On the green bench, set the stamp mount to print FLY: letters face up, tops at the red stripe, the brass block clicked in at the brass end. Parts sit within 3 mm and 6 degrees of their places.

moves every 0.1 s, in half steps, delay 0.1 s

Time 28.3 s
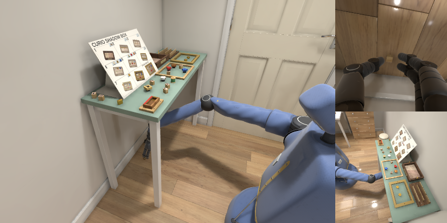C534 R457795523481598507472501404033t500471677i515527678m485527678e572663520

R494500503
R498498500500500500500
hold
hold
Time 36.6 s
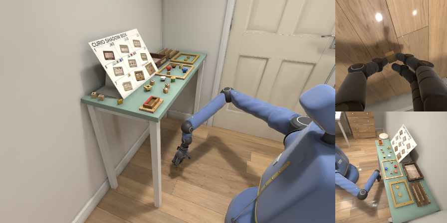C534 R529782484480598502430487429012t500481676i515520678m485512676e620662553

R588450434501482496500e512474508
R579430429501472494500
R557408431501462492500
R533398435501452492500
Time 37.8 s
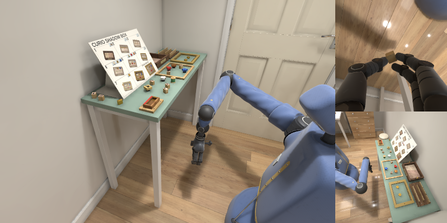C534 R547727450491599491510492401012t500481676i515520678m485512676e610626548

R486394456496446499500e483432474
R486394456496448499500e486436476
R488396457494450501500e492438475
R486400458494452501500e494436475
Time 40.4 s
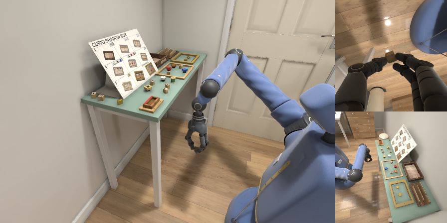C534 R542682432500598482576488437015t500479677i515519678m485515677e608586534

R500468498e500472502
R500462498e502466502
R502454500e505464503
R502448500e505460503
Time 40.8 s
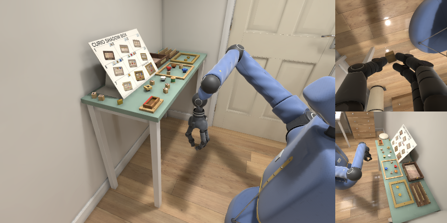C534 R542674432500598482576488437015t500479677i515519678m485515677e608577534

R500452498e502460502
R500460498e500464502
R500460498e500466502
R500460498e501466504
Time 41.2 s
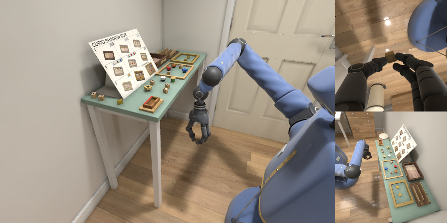C534 R542665432501598482576488437015t500479677i515519678m485515677e608568533

R500458498e501464504
R502456498e501462504
R502454498e503460504
R500456498e502460502
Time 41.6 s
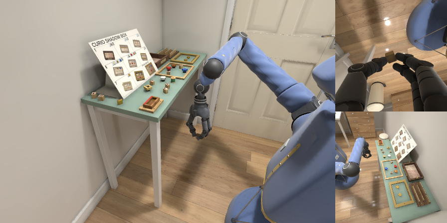C534 R542657432500598481576488437015t500479677i515519678m485515677e608561533

R500458498e502464502
R500462498e501468504
R500460498e501466504
R502458498e501464504
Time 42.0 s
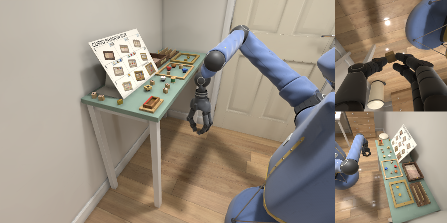C534 R542648432500598482576488437015t500479677i515519678m485515677e608552533

R502458498e501464504
R500456500e503462504
R500456498e503462504
R502458498e503464504
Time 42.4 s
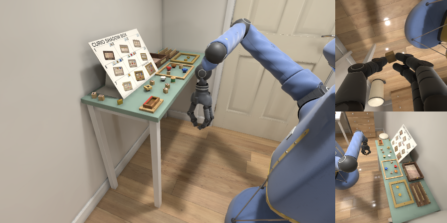C534 R542639432500598482576488437015t500479677i515519678m485515677e608544533

R502460498e501464504
R500458498e501462504
R500456498e500460502
R500456498e503462504
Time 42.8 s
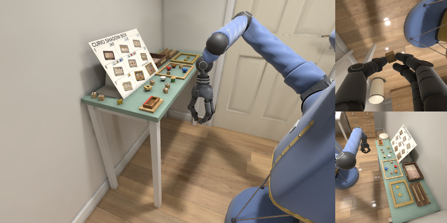C534 R542629432500598482576488437015t500479677i515519678m485515677e608532533

R502458498e503464504
R502460498e501466504
R500456498e501462504
R500454498e502460502
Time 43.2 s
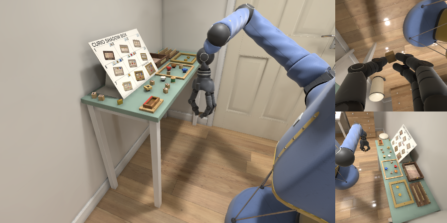C534 R542621432500598482576488437015t500479677i515519678m485515677e608526533

R502456498e502464502
R502460498e501466504
R500460498e501464504
R500458498e501462504
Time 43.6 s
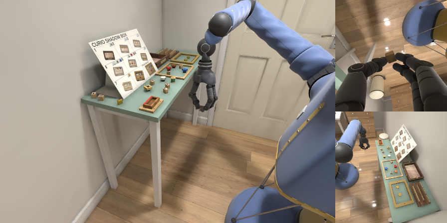C534 R542612432500598482576488437015t500479677i515519678m485515677e608517533

R501456496e503460504
R501454496e503460504
R502454498e503462504
R500456498e503462504
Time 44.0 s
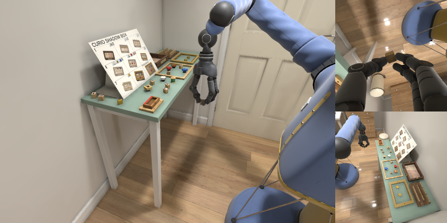C534 R542603432500598482576488437015t500479677i515519678m485515677e608507533

R500460498e501464504
R500456498e503462504
R502456498e503464504
R502458498e503466504
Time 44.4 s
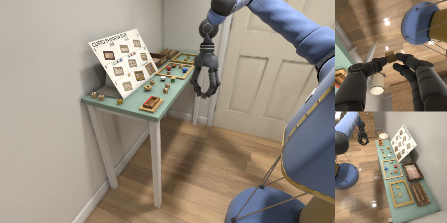C534 R542594432500598481576488437015t500479677i515519678m485515677e608498533

R500462498e501466504
R500468498e499468504
R501474496e499474504
R501482496e501484504
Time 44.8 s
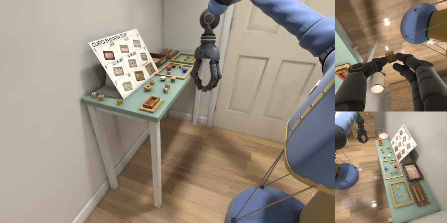C534 R542586432500598482576488437015t500479677i515519678m485515677e608490533

R502488498e503494504
hold
hold
hold
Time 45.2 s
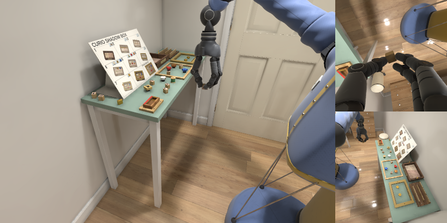C534 R542584432500598482576488437015t500479677i515519678m485515677e607488534

B502500501
B509499504
B519498508
B529498513
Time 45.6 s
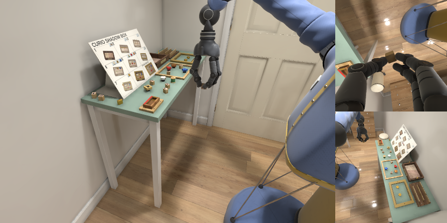C534 R540583432500598482577488437015t500479677i515519678m485515677e605488534

B536498517
B543497519
B548496521
B551496523
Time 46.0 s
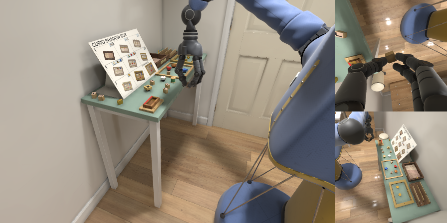C534 R522584436502598482580488441015t500479677i515519678m485515677e585488540

B551497523
R502496496 B551497523
B548497522
B543497520
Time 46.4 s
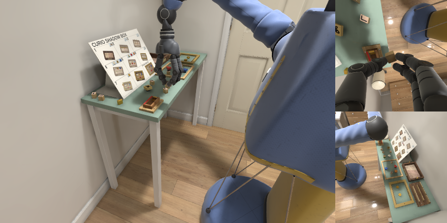C534 R499584438503598482584488447015t500479677i515519678m485515677e554487547

B537497517
B530497514
B521498509
B512499505
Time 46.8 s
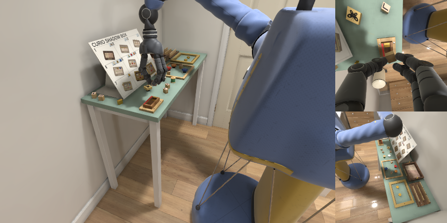C534 R484584439504598482586488451015t500479677i515519678m485515677e532487551

hold
hold
hold
hold
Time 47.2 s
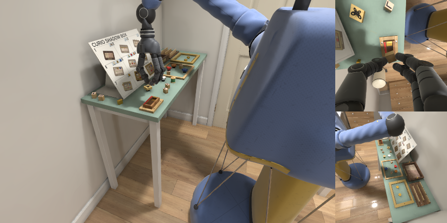C534 R482583439504598482587488452015t500479677i515519678m485515677e528487551

hold
hold
hold
R494506504
R484518514
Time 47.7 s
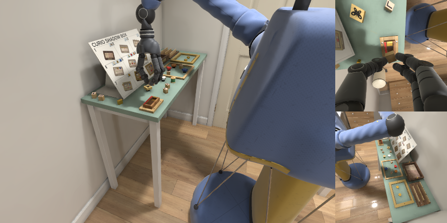C534 R482584439504598482587488452015t500479677i515519678m485515677e528487551

R470532526500498500500
R462542534
R456550538500498502500
R454554538500496502500t500505499m500499500e494534512
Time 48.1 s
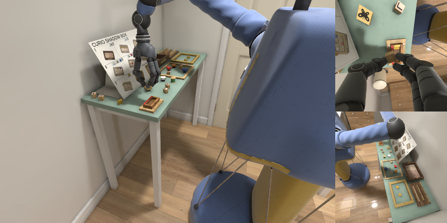C534 R474592446504598482587487453015t500479677i515519678m485515677e526495554

R458554536t500506498i500493497m500499499
R466550530i500492497m500498499
R480542520t500506497
R490530508t500507497i500491497m500498499
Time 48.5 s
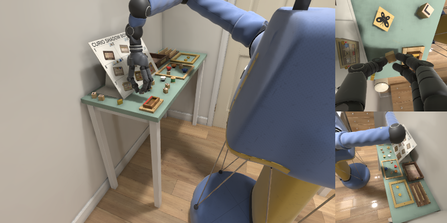C534 R466603453505598481588487454014t500480677i515519678m485514677e525500556

R498522500
R500516498t500504499i500493498m500501500
R502510498t500503499m500502501
R502506498
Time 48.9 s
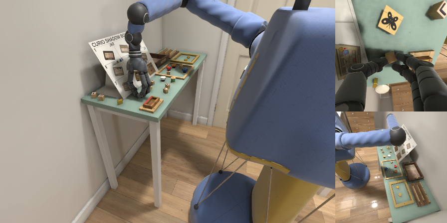C534 R465609454504598482588488454013t500480676i515519678m485513676e524504556

Rt500504499
Rt500505499i500491497m500499500
hold
Rt500506498i500490496m500498499
Rt500507498i500489496m500497499
Rt500508498
